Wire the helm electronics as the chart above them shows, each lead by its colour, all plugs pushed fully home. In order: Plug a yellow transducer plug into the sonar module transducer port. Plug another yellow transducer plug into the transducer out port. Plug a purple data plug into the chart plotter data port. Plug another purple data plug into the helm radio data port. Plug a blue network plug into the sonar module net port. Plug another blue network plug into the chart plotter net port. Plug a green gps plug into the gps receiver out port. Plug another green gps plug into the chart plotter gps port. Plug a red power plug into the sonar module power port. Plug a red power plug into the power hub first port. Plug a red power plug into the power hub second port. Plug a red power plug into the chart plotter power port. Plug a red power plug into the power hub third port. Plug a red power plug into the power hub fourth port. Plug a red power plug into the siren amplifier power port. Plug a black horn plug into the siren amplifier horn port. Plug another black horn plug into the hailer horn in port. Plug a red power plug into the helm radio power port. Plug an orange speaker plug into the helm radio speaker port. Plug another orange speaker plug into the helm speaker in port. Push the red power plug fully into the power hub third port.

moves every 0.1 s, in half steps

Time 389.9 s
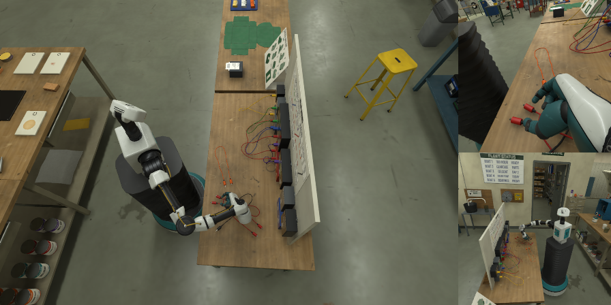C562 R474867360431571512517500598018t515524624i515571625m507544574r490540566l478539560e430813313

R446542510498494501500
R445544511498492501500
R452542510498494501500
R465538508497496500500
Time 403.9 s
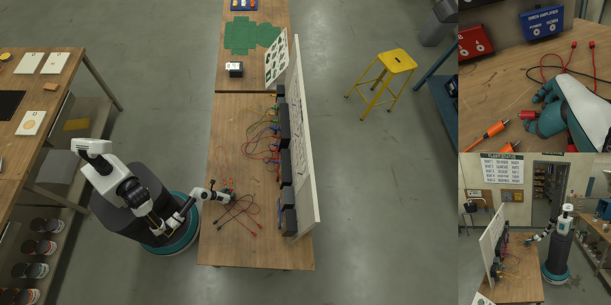C562 R486886380543570557579502439019t515523624i515571625m506544574r490540566l479539559e387863314

R498494501
R498484501
R498472501
R500462503
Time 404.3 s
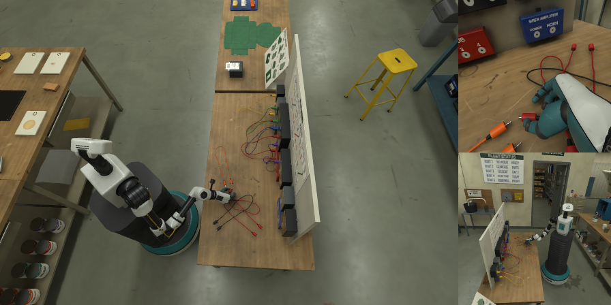C562 R486884380543570557579502439019t515523624i515571625m506544574r490540566l479539559e388863314

R500462503
R500468503
R498478501
hold
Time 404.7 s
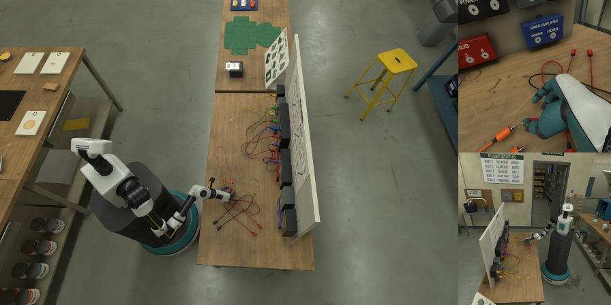C562 R486878380543570557579502439019t515523624i515571625m506544574r490540566l479539559e390862313

hold
hold
R501496504487484500500
R503494507477466500500
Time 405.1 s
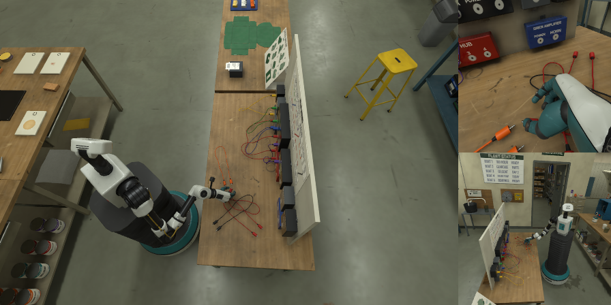C562 R486877380539573556583499444019t515523624i515571625m506544574r490540566l479539559e391861312

R508490509469450499500
R509492511465442498500
R507490512462438497500
R506492513463438496500
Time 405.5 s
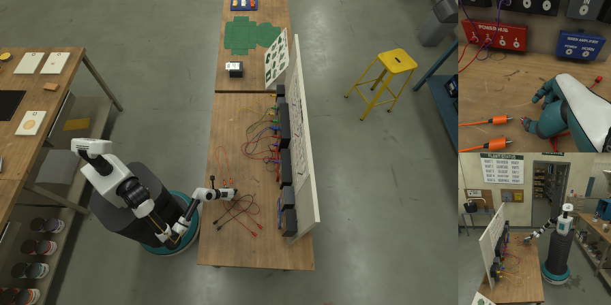C562 R487877382521584549597489476019t515523624i515571625m506544574r490540566l479539559e401853303

R506490513465440495500
R506492513465438495500
R504490512468436495500
R505490509469436494500
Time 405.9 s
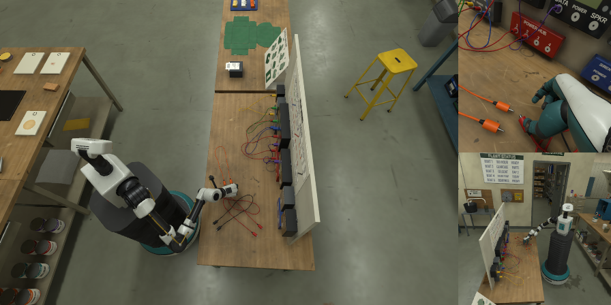C562 R488876383506594534597486522019t515523624i515571625m506544574r490540566l479539559e412844298

R503490507471436493500
R501490507473436491500
R499490506477434490500
R498490504478434489500
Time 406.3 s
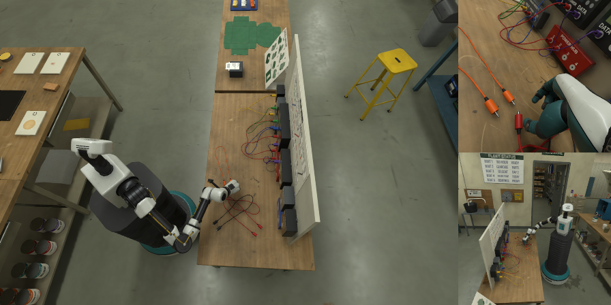C562 R488875384500599515572489568019t515523624i515571625m506544574r490540566l479539559e421835296

R498488501480432488500
R497488500483432488500
R496488498487432487500
R495490497489432486500
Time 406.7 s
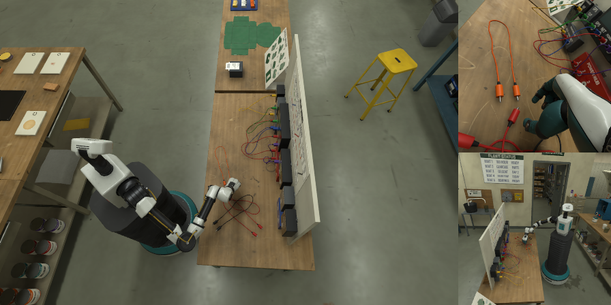C562 R488873383505600505533494594019t515523624i515571625m506544574r490540566l479539559e427828296

R493488495493430485500
R493488495496430485500
R494488492497430484500
R492488491500430484500
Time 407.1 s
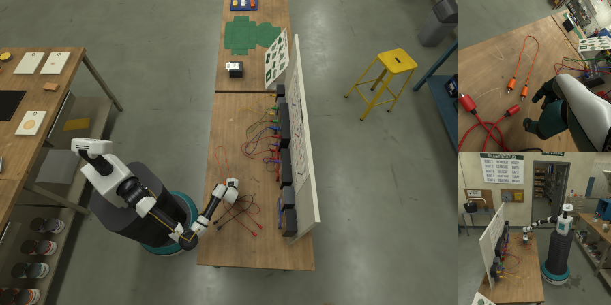C562 R488872382512599505492496600019t515523624i515571625m506544574r490540566l479539559e431825298

R492488486505430483500
R493488485507430484500
R492488483510432484500
R492488483512432483500
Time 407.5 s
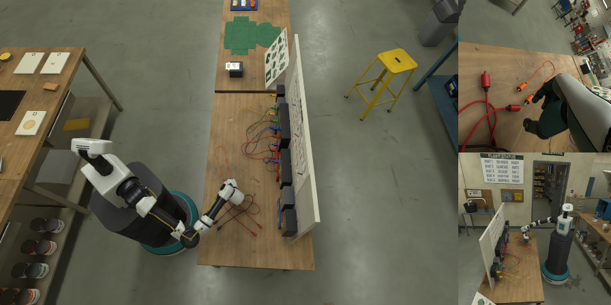C562 R487870379518596519441495581019t515523624i515571625m506544574r490540566l479539559e434823301

R493488482515432483500
R493488482516432482500
R492488481519434482500
R492490481517438483500
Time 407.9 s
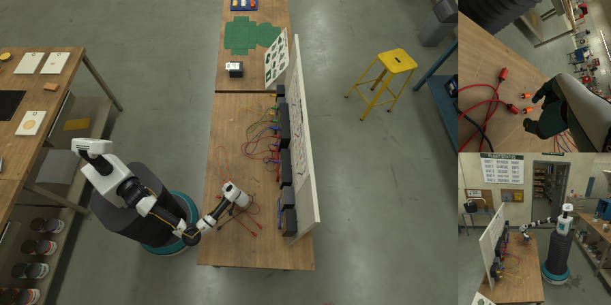C562 R486868376518591537414497550019t515523624i515571625m506544574r490540566l479539559e436823304

R493492485516450487500
R495492491511464491500
R496494495506482495500
hold
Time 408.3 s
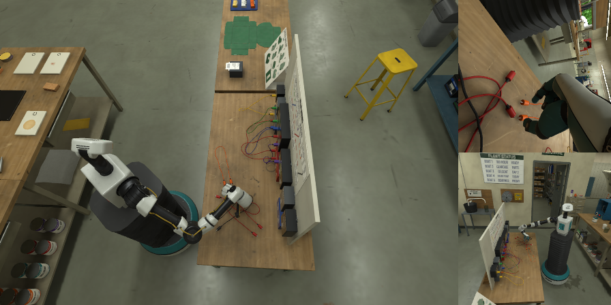C562 R485867375512587549403499525019t515523624i515571625m506544574r490540566l479539559e437825307

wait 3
R497496500
hold
hold
R493514508512506496500
R491532515525512490500
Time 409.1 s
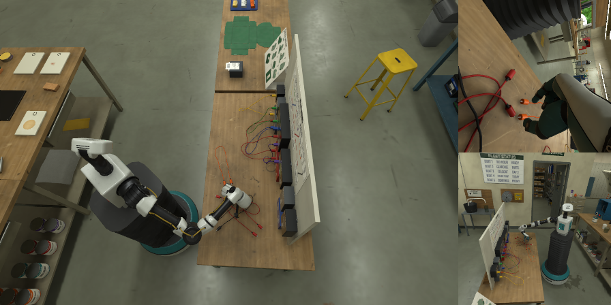C562 R485869376515584552404500528019t515523624i515571625m506544574r490540566l479539559e436824305

R489546519537518486500
R491548520542520485500
R494548518533518487500
R496542514524512491500
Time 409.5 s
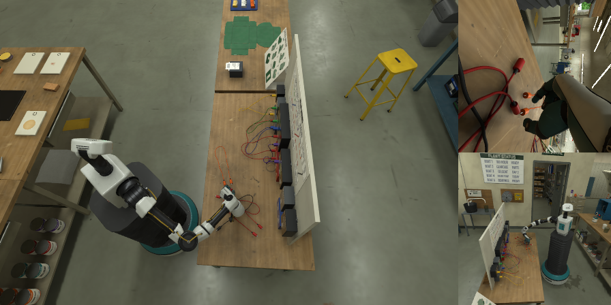C562 R484878380529568568408501539019t515523624i515571625m506544574r490540566l479539559e432822296

R496534508513506494500
R495530504
R498526501
R498524501
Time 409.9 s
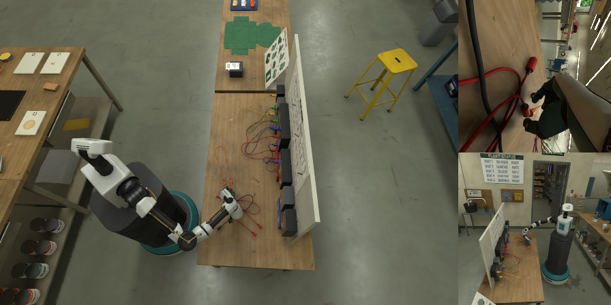C562 R484884381532564570409500541019t515523624i515571625m506544574r490540566l479539559e429827298

R497518500
R496510501
R497504500
hold
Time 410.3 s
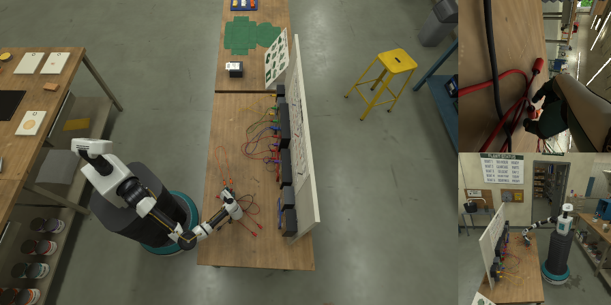C562 R484887380531564570409500541019t515523624i515571625m506544574r490540566l479539559e428829299

hold
R498496501
hold
Rt500505500i500495500
hold
Rt500505500i500495500
Rt500504500i500495500
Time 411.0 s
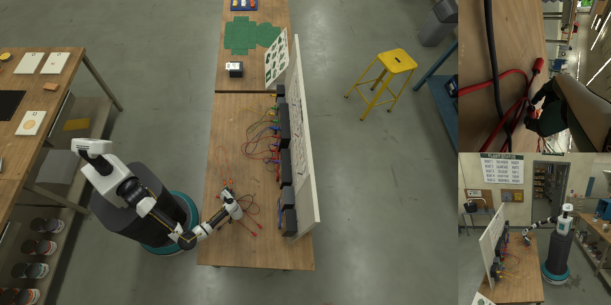C562 R484887381531564570409500541012t515528624i515566625m506544574r490540566l479539559e428829299

Rt500504500i500495500
Rt500504500i500495500
Rt500504500i500495500
Rt500504500i501495500
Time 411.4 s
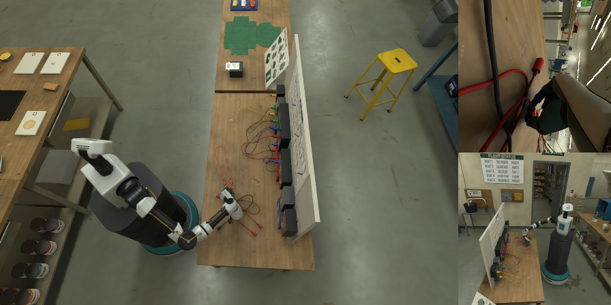C562 R484887381531564570409500541006t515532625i515561626m506544574r490540566l479539559e428829299

Rt500506498i501493498
Rt502519493i503480492m500500497r500500497l500500498
Rt504531486i506469484l501500497
Rt505535483i507468482m500500497r500500497
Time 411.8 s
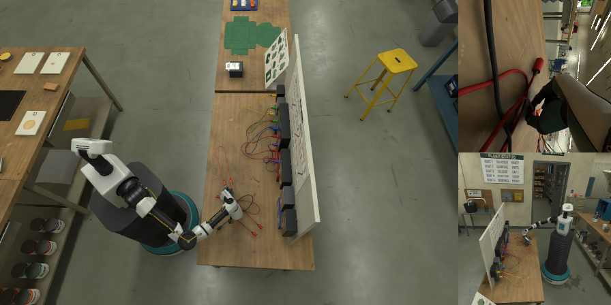C562 R484887381532564570409500541003t515533624i516559625m506544573r490540565l478539558e428829299

Ri507467482m500500497r500500497l501501497
Rm500500497r500500497
Rm500500497r500500497l500500498
Rm500500497r500500497l500500498
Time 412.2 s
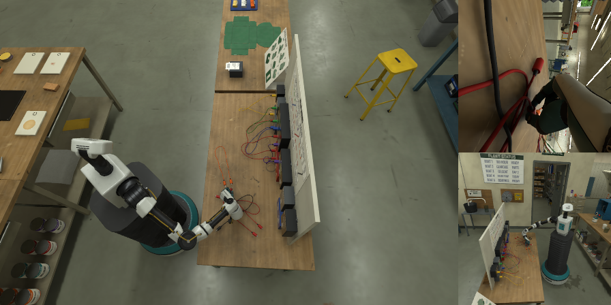C562 R484887381532564570409500541002t515534624i516559625m506544569r490540561l479540555e428829299

hold
R498494501m500500497r500501497l500501498
R498480501
R500462500m500500497l500501498
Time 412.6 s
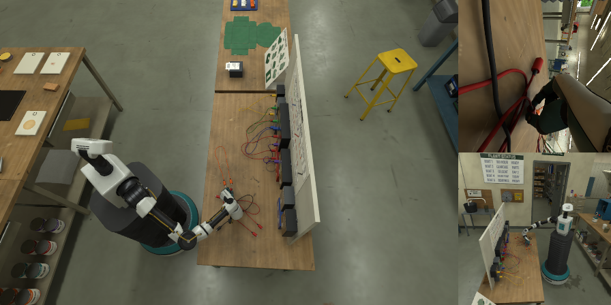C562 R484886381531564570409500541002t515534624i516559625m506544566r490541558l479541552e429829299

R505440496498500501500
R514422492494498502500m500501498r500501499l500501499
R530400486493498503500
R541384480491498505500
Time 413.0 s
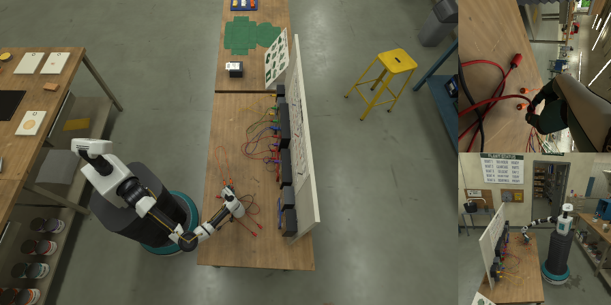C562 R487872379530567568408500540003t515534624i516559625m506545563r490541556l478542551e433818295

R547374478490500503500m500500499r499502499
R544372478488502502500
R541372477490504500500
R538368477494506499500
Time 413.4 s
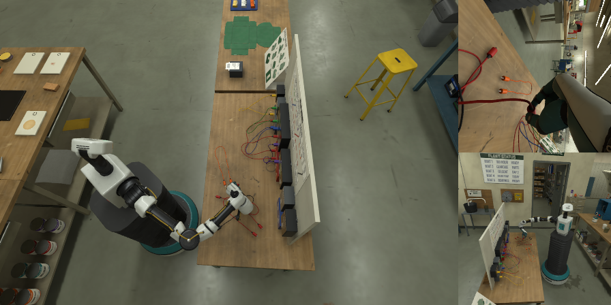C562 R497847374530572562409502541003t515534624i516559625m506545563r490543556l478542551e438805296

R533370481496508498500
R530368483496508495500
R523368487498510494500
R517366489502512493500
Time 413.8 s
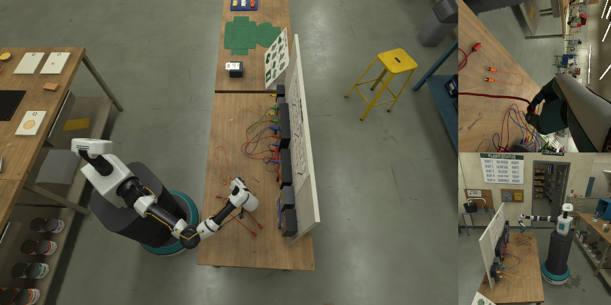C562 R504822370535573559411505546003t515534624i516559625m506545563r490543556l478542551e441799298

R509364492504514492500
R506364495505514491500
R503364497507516489500
R502366499510516487500
